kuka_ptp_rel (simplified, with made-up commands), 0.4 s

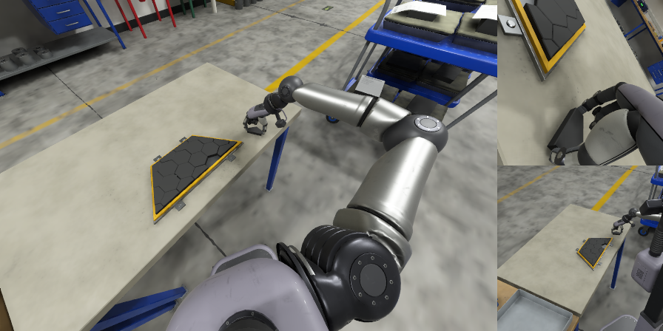R joints 111 66 65 97 -65 -50 -30, 523 -206 17, 0 -1 -100, 62 78 0, 33, tips 13 8 104, 13 70 105, 5 37 56, -8 34 51. Torso joints 676. Base. Head -21 58. Camera 115 -27 474, 50 -19 -85, -36 -93 0

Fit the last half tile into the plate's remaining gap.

PTP_REL {A1 0.83, A2 -2.89, A3 4.42, A4 -0.10, A5 6.47, A6 -7.05, A7 -8.06}
GRIP(18.3)
SET_middle({middle_x 0.0, middle_y 0.6, middle_z -1.9})
SET_ring({ring_x 0.0, ring_y 0.5, ring_z -2.0})
